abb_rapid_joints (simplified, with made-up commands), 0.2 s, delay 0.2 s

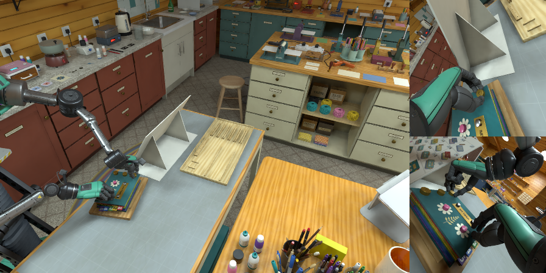R joints 22 14 -55 95 -13 -42 42, 483 80 83, 39 19 -90, 79 43 43, 3, tips 15 38 124, 23 56 126, 6 56 126, -10 40 66, -21 39 60. L joints 75 23 -99 62 58 -97 140, 535 230 79, 0 1 -100, 10 -100 -1, 13, tips 15 -35 124, 24 -62 125, 6 -63 125, -10 -40 58, -21 -41 53. Torso joints 352. Base. Camera 991 -572 977, -12 78 -61, 99 16 1
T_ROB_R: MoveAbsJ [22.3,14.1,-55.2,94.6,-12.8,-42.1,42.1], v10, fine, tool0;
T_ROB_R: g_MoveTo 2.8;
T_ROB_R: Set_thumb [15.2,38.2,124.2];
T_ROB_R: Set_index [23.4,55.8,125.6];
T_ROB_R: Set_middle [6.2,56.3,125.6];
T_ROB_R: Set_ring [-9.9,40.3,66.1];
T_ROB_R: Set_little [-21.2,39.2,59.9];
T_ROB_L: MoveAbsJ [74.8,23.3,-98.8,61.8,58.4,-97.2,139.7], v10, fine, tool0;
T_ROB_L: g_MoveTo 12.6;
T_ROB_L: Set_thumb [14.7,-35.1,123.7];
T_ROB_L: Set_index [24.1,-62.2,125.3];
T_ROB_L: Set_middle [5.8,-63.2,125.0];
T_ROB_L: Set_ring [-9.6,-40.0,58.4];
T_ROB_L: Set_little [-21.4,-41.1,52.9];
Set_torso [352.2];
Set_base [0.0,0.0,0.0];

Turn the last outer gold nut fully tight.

T_ROB_R: MoveAbsJ [22.2,14.0,-55.3,94.4,-12.9,-42.0,42.2], v10, fine, tool0;
T_ROB_R: g_MoveTo 5.9;
T_ROB_R: Set_thumb [15.2,35.6,125.4];
T_ROB_R: Set_index [23.4,55.1,125.5];
T_ROB_R: Set_middle [6.2,55.5,125.5];
T_ROB_R: Set_ring [-10.0,40.6,65.7];
T_ROB_R: Set_little [-21.3,39.3,59.5];
T_ROB_L: MoveAbsJ [74.9,23.7,-98.7,62.5,58.4,-97.4,139.9], v20, fine, tool0;
T_ROB_L: g_MoveTo 0.0;
T_ROB_L: Set_thumb [16.7,-48.2,119.6];
T_ROB_L: Set_index [22.9,-54.0,123.0];
T_ROB_L: Set_middle [5.7,-56.8,122.9];
T_ROB_L: Set_ring [-10.6,-41.8,56.6];
T_ROB_L: Set_little [-21.2,-40.9,51.2];
